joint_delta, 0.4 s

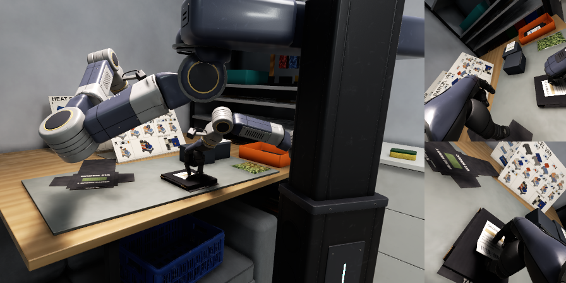R joints -4 46 -73 92 13 -83 57, 413 140 42, 2 1 -100, 90 43 2, 21, tips 15 20 123, 15 68 125, 7 44 72, -10 42 63, -21 38 57. L joints 80 66 -60 102 88 -78 -23, 469 327 220, 14 -10 -99, -80 57 -17, 50, tips 15 -2 125, 15 -92 126, 6 -44 74, -10 -41 66, -22 -39 59. Torso joints 622. Base. Camera -548 382 363, 93 -30 -20, -30 -95 4

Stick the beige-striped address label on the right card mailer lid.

R480530524463579474481510t500495501i500509500m500499502r500499502l500501501 L500500500499500500500499t500500500i500501500m500500500r500500500l500500500 B500500500
